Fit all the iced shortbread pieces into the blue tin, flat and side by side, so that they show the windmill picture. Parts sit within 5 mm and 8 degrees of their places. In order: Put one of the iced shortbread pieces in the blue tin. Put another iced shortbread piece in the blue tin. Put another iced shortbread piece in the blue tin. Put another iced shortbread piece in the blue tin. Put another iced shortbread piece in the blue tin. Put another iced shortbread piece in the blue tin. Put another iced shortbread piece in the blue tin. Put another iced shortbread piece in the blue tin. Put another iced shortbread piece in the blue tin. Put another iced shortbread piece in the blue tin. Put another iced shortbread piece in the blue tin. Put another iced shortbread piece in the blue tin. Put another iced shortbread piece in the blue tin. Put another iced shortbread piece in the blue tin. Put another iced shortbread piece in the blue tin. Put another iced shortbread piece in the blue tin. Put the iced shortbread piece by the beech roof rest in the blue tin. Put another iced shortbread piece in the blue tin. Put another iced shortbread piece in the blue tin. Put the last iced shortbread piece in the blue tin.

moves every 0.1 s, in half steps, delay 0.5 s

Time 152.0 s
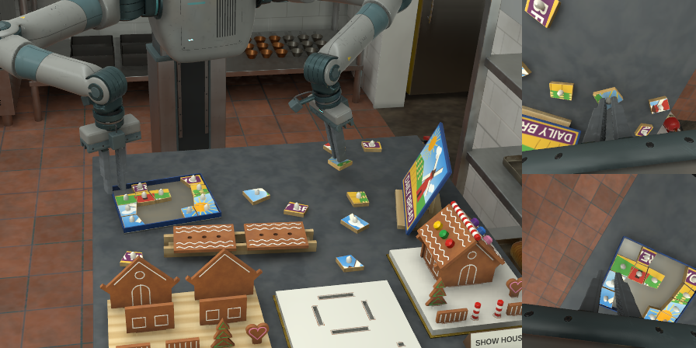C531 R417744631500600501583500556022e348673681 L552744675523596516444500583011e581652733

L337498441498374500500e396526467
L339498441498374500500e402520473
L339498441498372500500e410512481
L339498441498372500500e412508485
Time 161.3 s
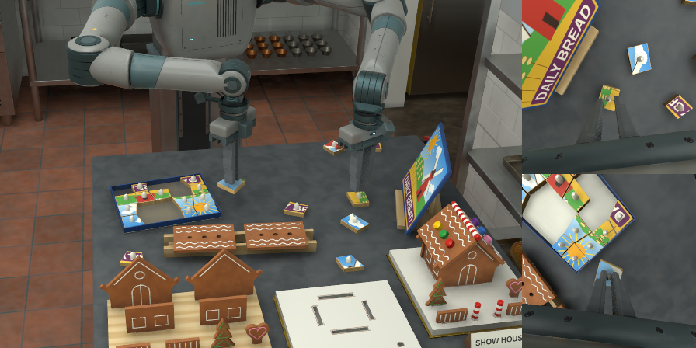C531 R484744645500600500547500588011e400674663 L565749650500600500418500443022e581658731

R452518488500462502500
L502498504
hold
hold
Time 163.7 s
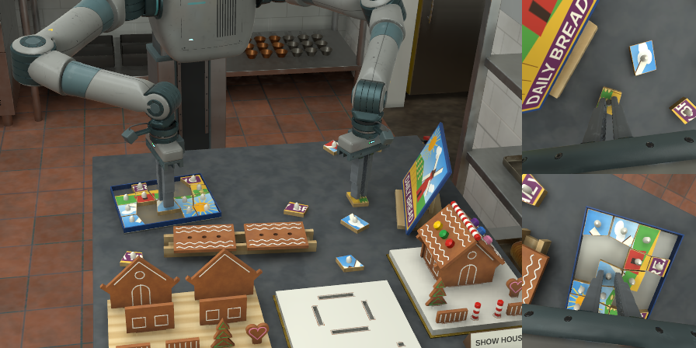C531 R448754635500600500457500590022e370678669 L565755650500600500418500443011e581661731

R462468532 L444454504500520500500
R444478544 L420464501500530500500e468480482
R425486559 L386478503500542500500e454484472
R415488567 L356488503500554500500e438490461
R409488573 L336494505500560500500e426496455
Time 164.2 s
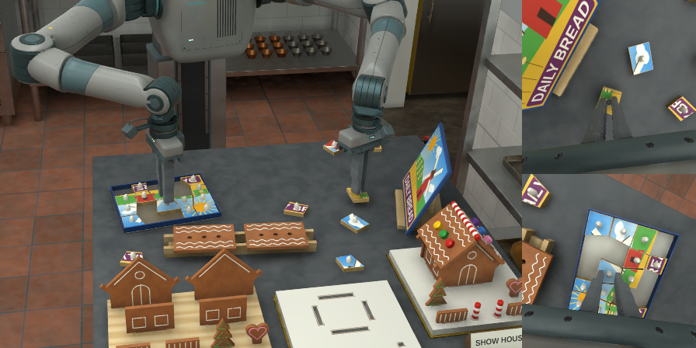C531 R448750635500600500457500590022e370676669 L565750650500600500418500443011e581659731

R407488573 L328498504500564500500e418504453
R407488573 L328498504500564502500e410506451
R407488573 L328500504500564502500e404514451
R413488569 L330498503500564502500e396514453
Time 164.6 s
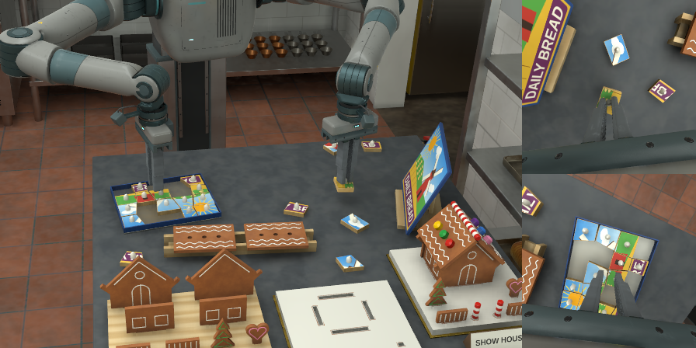C531 R440746641500600500457500590022e361674673 L553744650500600500410500456011e577654729

R421490563 L330498503500564500500e386516455
R440492551 L330498503500564500500e382518461
R456494540 L328498504500564502500e376524463
R476496524 L330498505500562502500e370526469
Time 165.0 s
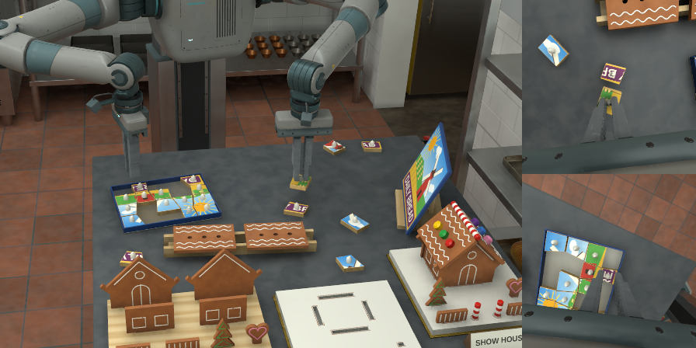C531 R424744653500600499457501590022e344673683 L525744650501600500400501491011e565653722

L334500505500562502500e364528475
L352502505498556500500
L374506503498546500500
L408512503498534500500
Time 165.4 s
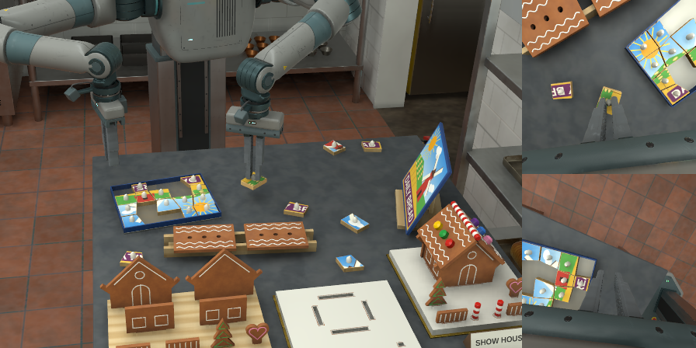C531 R410743664500600500457501590022e331673694 L496744650501600500404500528011e547655715

L436518503498524502500
L464514504498514502500
hold
hold
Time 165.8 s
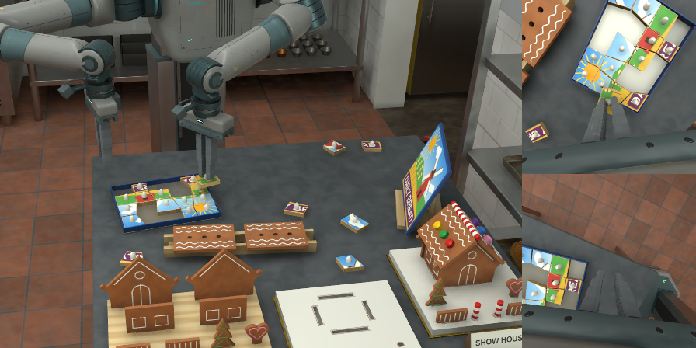C531 R407742666500600500457500590022e328673697 L472744650500600501418500557011e526658711

hold
hold
hold
hold
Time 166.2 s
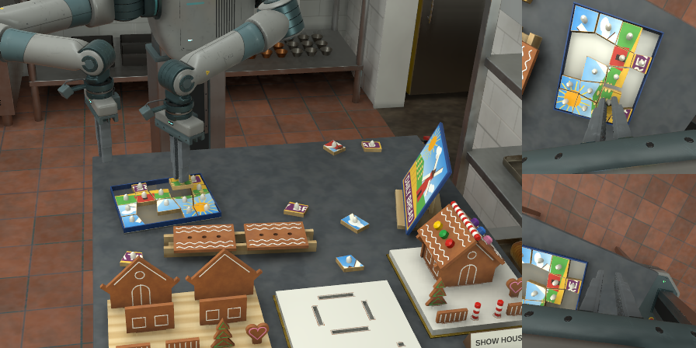C531 R407742666500600500457500590022e328673697 L455747650500600500431500573011e515663710

L504498502
hold
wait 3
L502508504
L504518504
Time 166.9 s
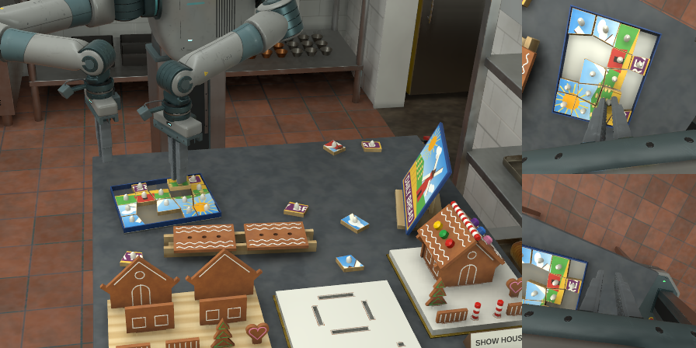C531 R407742666500600500457500590022e328673697 L455747650500600500432500573011e514663710

L504530504
L504530502
L502526502
L502518502
L502510502
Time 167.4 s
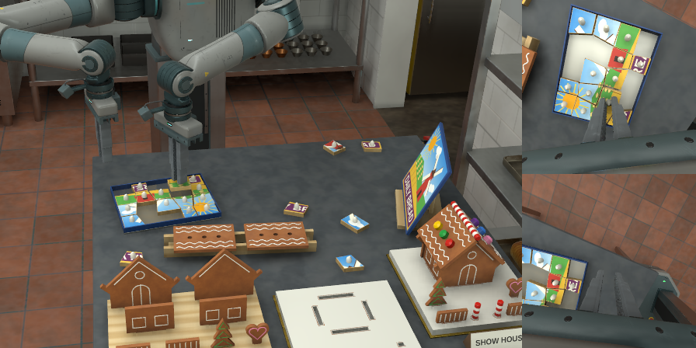C531 R407742666500600500457500590022e328673697 L455748650500600500432500573011e515663710

L502504502500502500511e486500500
Le486498500
hold
hold
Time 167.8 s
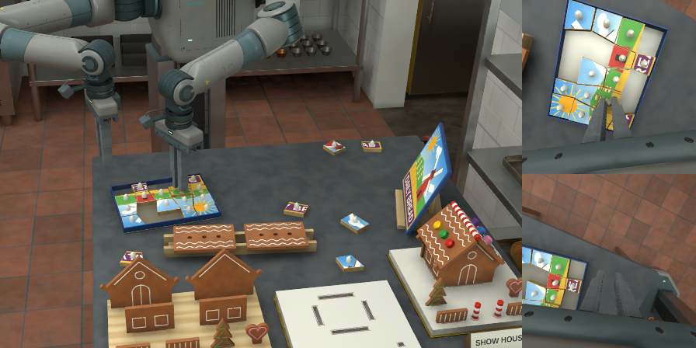C531 R407742666500600500457500590022e328673697 L455753650500600500432500573011e515667709

L502494504
L502478504
R504496504 L504462504
R526498510 L514452504
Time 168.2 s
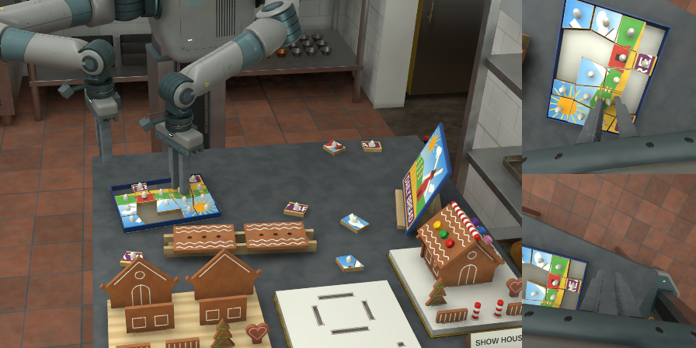C531 R407742666500600500457500590022e328673697 L455754650500600500432500574022e514667709

R554498520 L532452506
R594500533 L562452511
R626500543 L590452513
R652502551e625500401 L614448515e602458513
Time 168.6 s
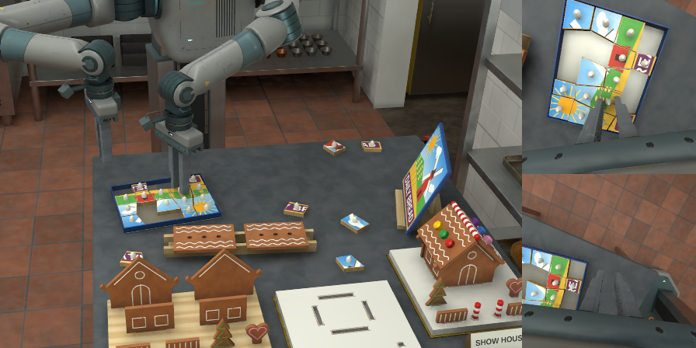C531 R407742666500600500457500590022e328673697 L455753650500600500432500574022e514666709

R666502555e647500399 L626442517e608454519
R671502558500498500500e665500403 L630440519e608454525
R671502560e675504414 L632438521e608460531
R671502560e685506428 L632440519e602462535
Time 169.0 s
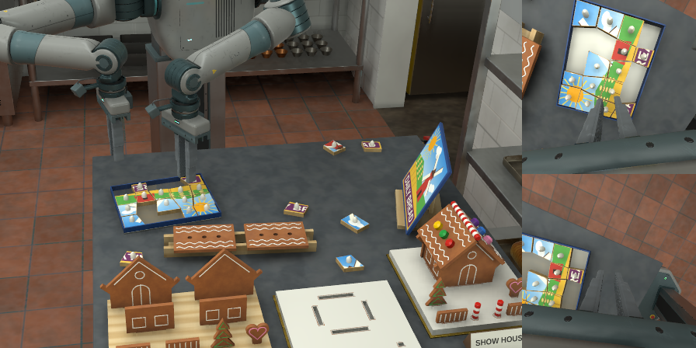C531 R417743669500600500457500590022e333673692 L461745651500600500432500574022e519661710

R671502560e691504442 L632440519
R673502560500498498500 L632440519
R673504560 L634440519
R673504560 L634440519
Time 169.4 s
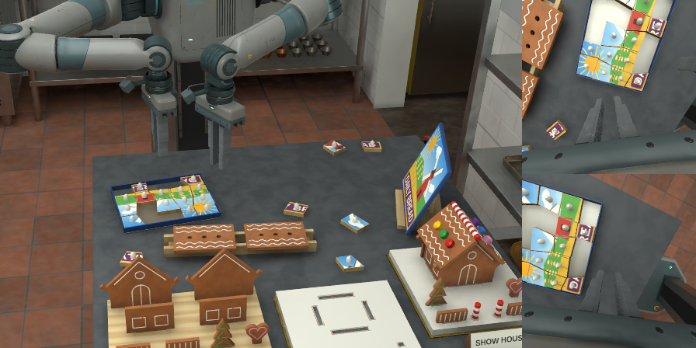C531 R444743678499600500456500590022e356673675 L482736653500600500432500574022e538653713

R673502560 L634440517e580476549
R671502560 L632440519
R671502560 L632438519
R671502558498498498500 L630440519
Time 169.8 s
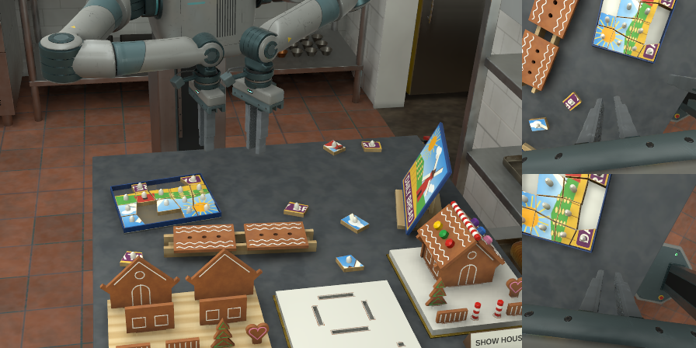C531 R473744687499600500456500590022e388673664 L504726656499600500432500574022e556646720

R671502558 L630440517e558484549
R672502556 L622444515
R668504555500498498500 L610450515
R654504549 L586460513
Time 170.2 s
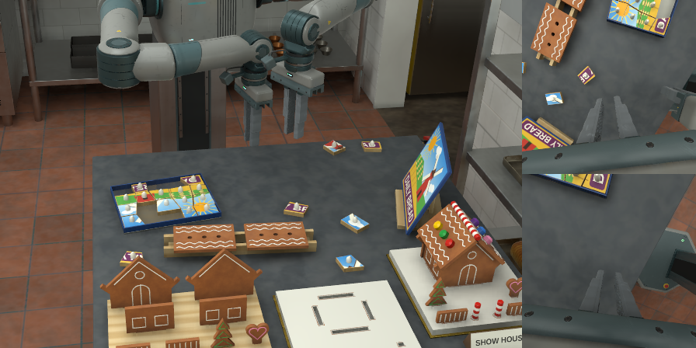C531 R502745697499600500455499589022e421675663 L526716658499600500432500574022e571641729

R632508543 L562468511
R598514531 L534480506
R566518521
R534514508
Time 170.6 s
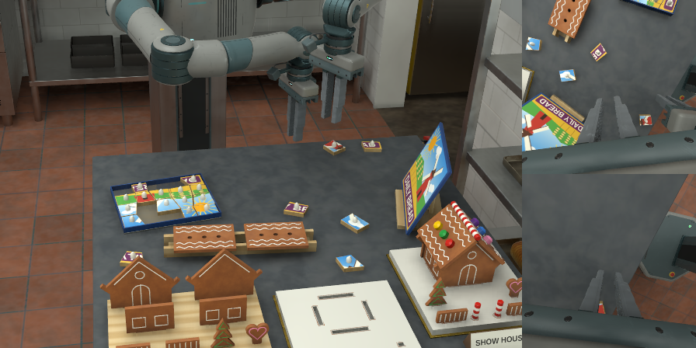C531 R531746706499600500455500589022e450676672 L548707661499600500432500574022e582638738

R514508502
hold
hold
hold
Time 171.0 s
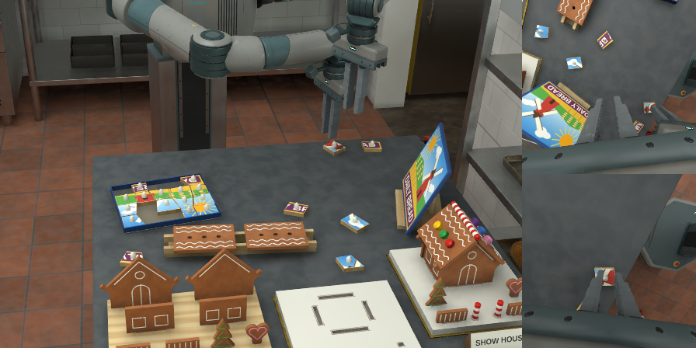C531 R552748714499600500454499589022e472677684 L559702663499600500432500574022e587637743

hold
hold
R496496500 L494498500
R494498500 L492498500
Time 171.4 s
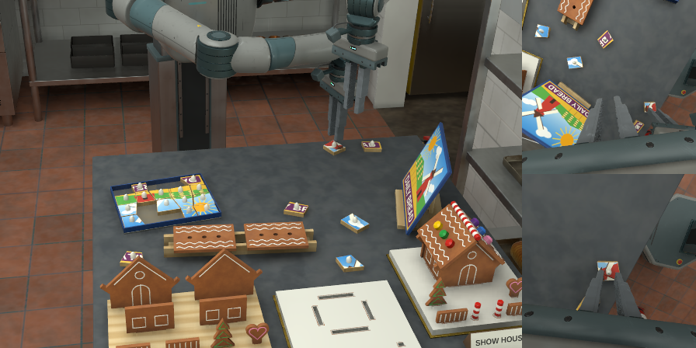C531 R556749715500600500454500589022e476678687 L559702662500600500432500574022e587637743

hold
hold
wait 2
R498510500
R496524500
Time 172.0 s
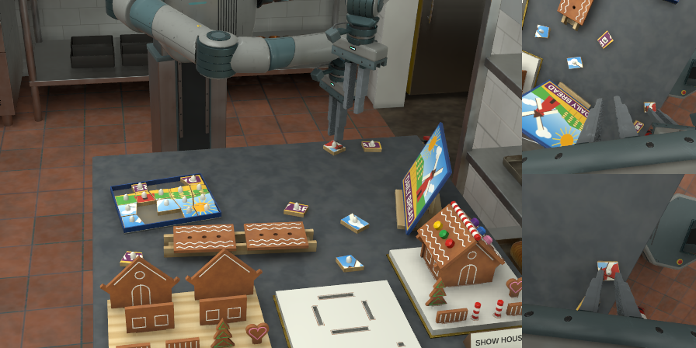C531 R555749714500600500454500589022e475678687 L558702662500600500432500574022e587637743

R496530500
R496528500
R498518500
R498510500500500500487
hold
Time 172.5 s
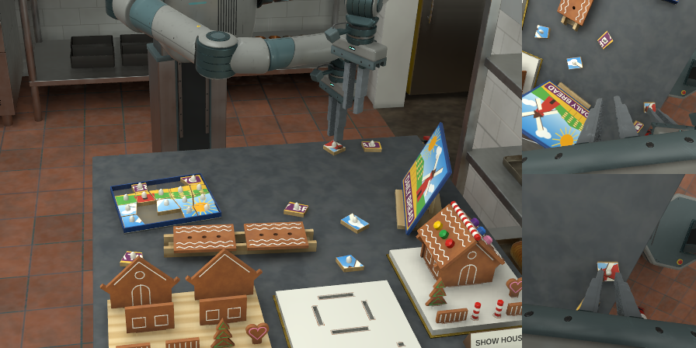C531 R555750714500600500454500589022e475679687 L558702662500600500432500574022e587637743

hold
hold
R498496502
R498480502
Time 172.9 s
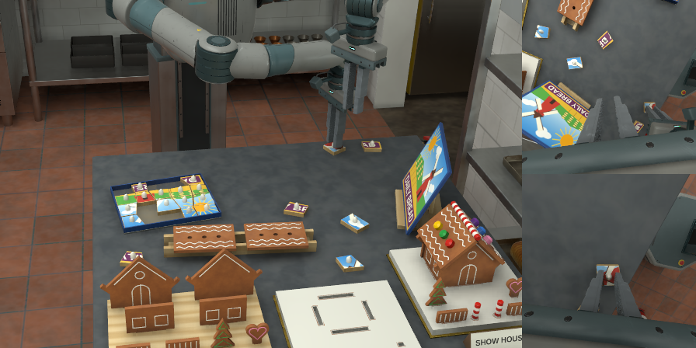C531 R555755714500600500454500589022e475682687 L558702662500600500432500574022e587637743

R496462500
R486448494
R470446484500502500500 L496498502
R448454468500506500500
R428464451500508500500
R399478431500512500500
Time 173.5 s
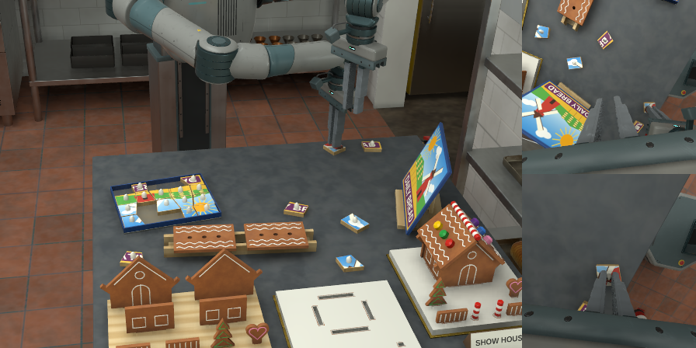C531 R555755714499600500454500589011e475682687 L558702662500600500432500574022e587637743

R375488415500514500500
R357496405500518500500
R351496401500518500500
R349498401500518502500
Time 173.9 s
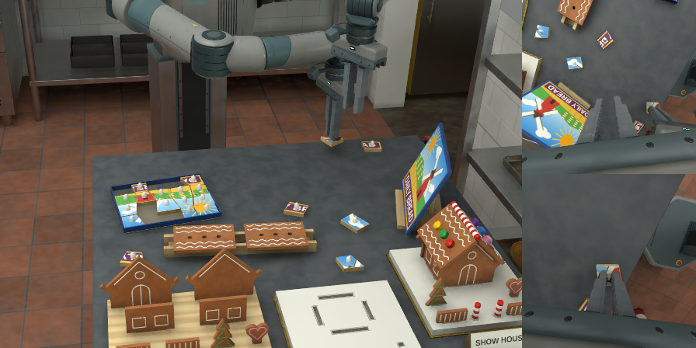C531 R552747712500600500455500589011e472677684 L558702662500600500432500574022e587637743

R351498401500518502500
R351498401500518502500
R351498401500518502500e340494477
R351498401500518502500 Le494498496
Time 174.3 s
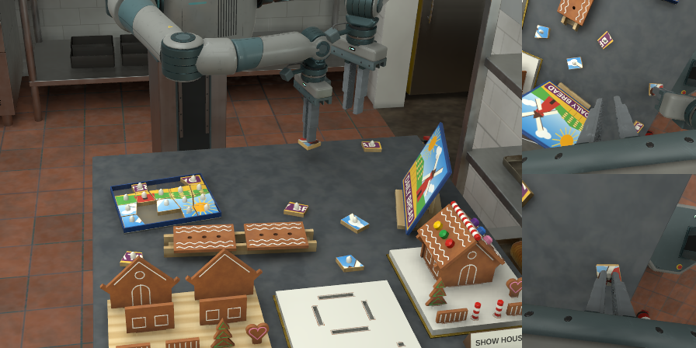C531 R534744699500600500462500592011e453675673 L558702662500600500432500574022e587637743

R353498399500518502500
R353498399500518500500
R353500401500516500500
R353498401500516500500
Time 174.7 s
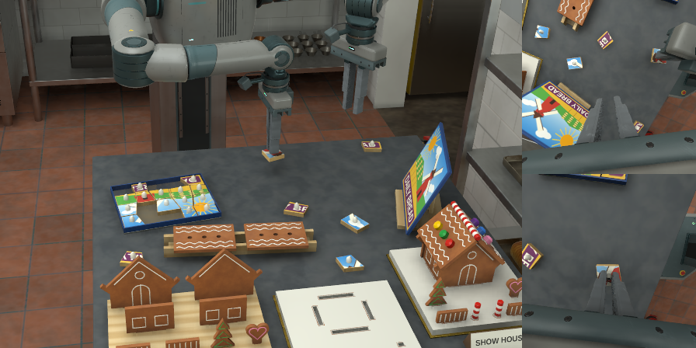C531 R512744684500600500471501596011e426675664 L558702662500600500432500574022e587637743

R353498401500518502500
R353498399500518502500
R357498403500518502500
R373500413498516500500
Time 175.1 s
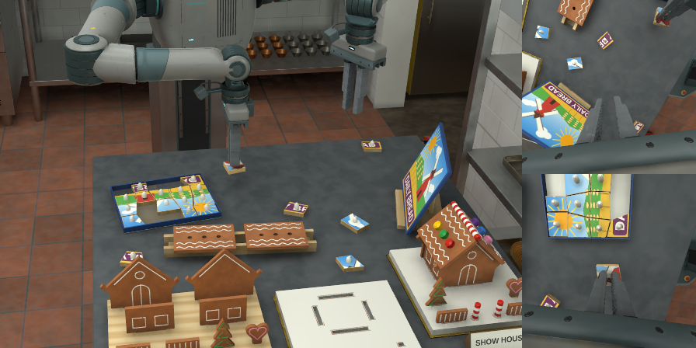C531 R484744665500600500482500598011e399674663 L558702662500600500432500574022e587636743

R393506427498512500500
R420514447498510502500e458500518
R444518464e478502510
R470514480
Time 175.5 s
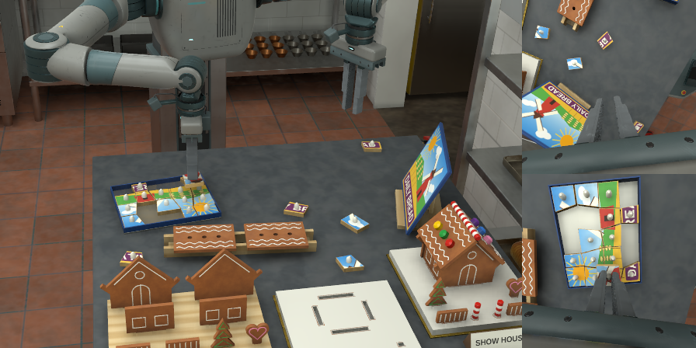C531 R460744647500600500492500600011e377674667 L558702662500600500432500574022e587636743

hold
hold
hold
hold
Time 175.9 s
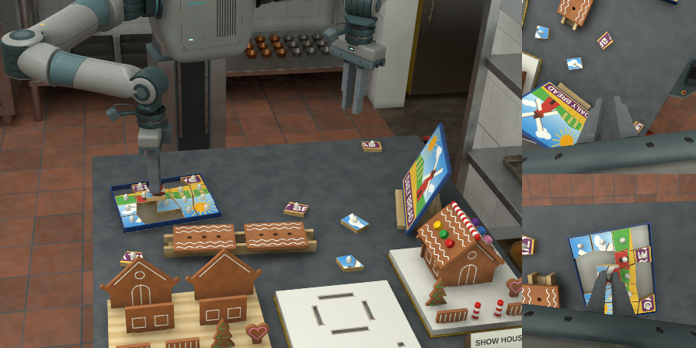C531 R440745634501600500500500600011e364675672 L557702662500600500432500574022e587636743

hold
hold
R504496504
hold
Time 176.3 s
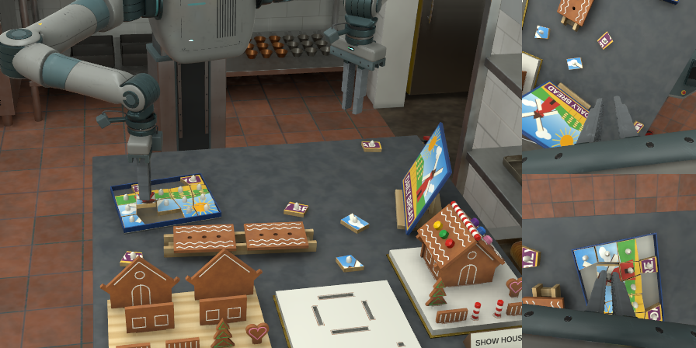C531 R436747631500600500501500600011e362675673 L558702662500600500432500574022e586636743

R504496504
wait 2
R502508504
R500520504500502498500
R500530504
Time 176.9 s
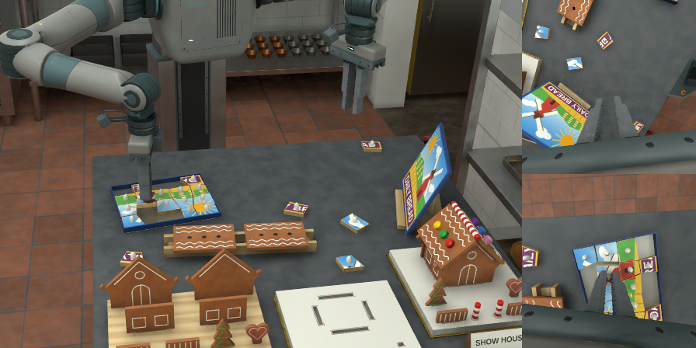C531 R437747631499600500501500600011e362675673 L558702662500600500432500574022e586636743

R500532502
R500524504
R500518504
hold
R500504504500500500511
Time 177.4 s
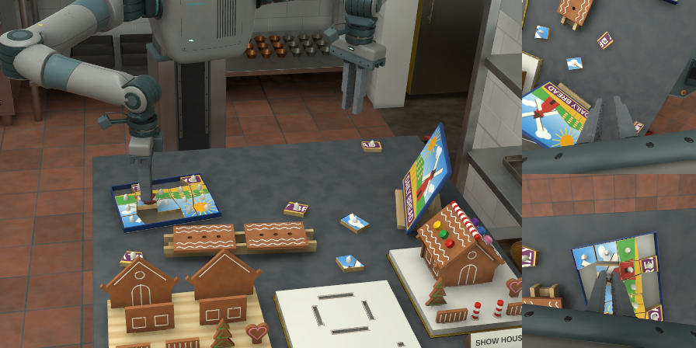C531 R437749632500600500502500600011e362676672 L558702662500600500432500574022e586636743

hold
hold
hold
R502494502
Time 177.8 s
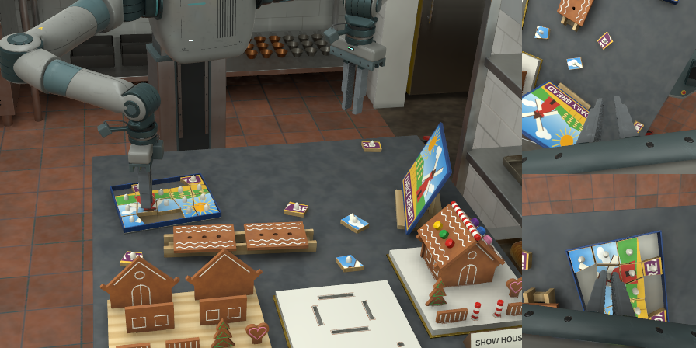C531 R437754632500600500502500600011e362678673 L558702662500600500432500574022e586636743

R502480502
R504462502
R512452502500504500500
R530454504500512502500
R568468505500526502500
R606484507500540500500
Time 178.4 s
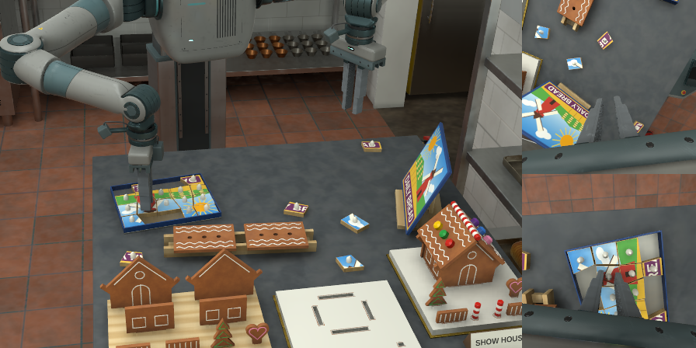C531 R437754632500600500502500600022e362678673 L558702662500600500432500574022e586636743

R642494509500554500500
R666498509500564500500
R678498512498568500500e664498463
R682498512498570500500
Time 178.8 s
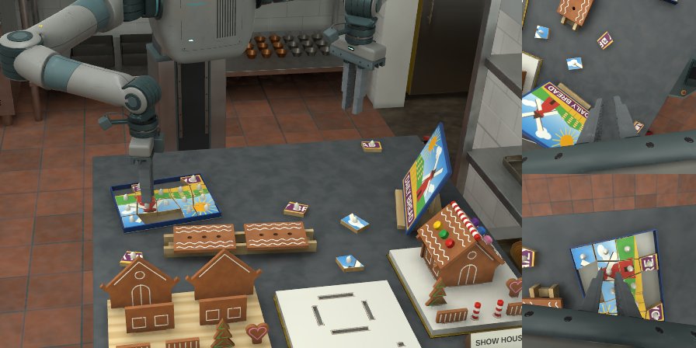C531 R438748632500600500504500600022e363676672 L557702662500600500432500574022e586636743

R682496512498570500500
R682496510498570500500
R682496510498570498500
R678498510498570498500
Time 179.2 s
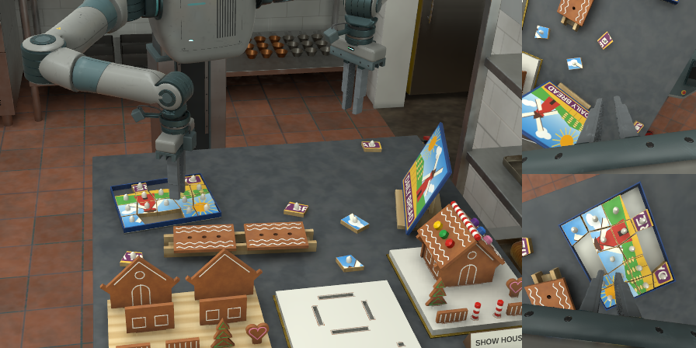C531 R459746632500600501531499595022e381676666 L558702662500600500432500574022e586637743

R660500509498562498500
R634504507498552498500
R598512505498540500500
R566518503498528498500
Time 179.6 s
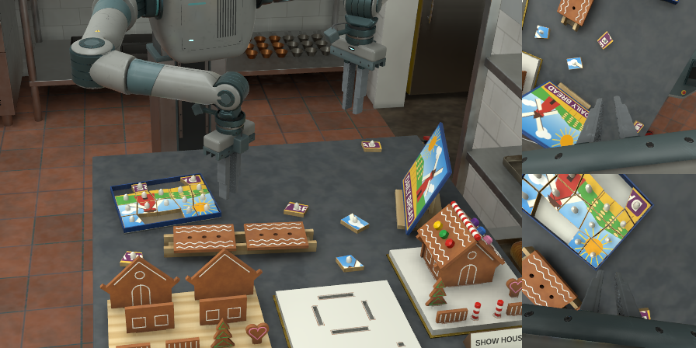C531 R489746634499600501566500575022e409675663 L558702662500600500432500574022e587636743

R536514502498516498500
hold
R502500502
hold
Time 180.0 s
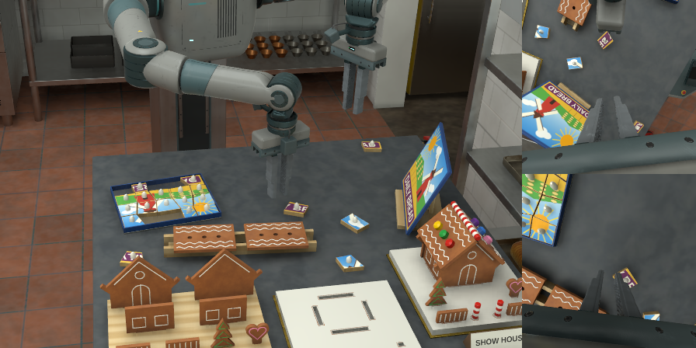C531 R517746635499600501589500546022e438676667 L558702662500600500432500574022e587636743

hold
hold
hold
hold
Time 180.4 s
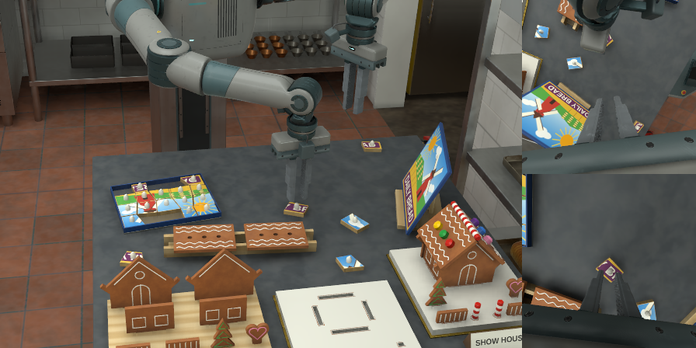C531 R526749636500600501594500534022e448677671 L558702662500600500432500574022e587636743

R494498500
hold
hold
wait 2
R498506508
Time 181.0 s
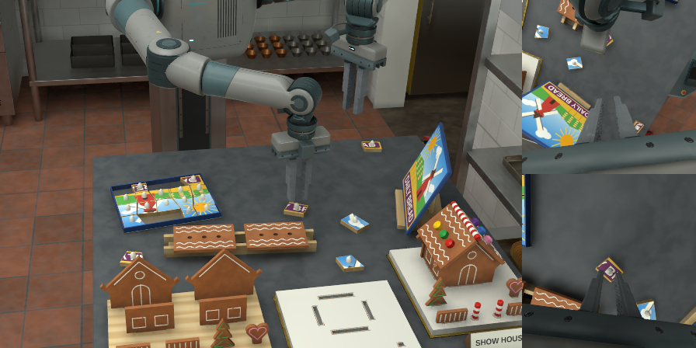C531 R526749636500600500594500534022e448677671 L558702662500600500432500574022e587636743

R500514510
R498522510
R498524506
R498522504
R498516502
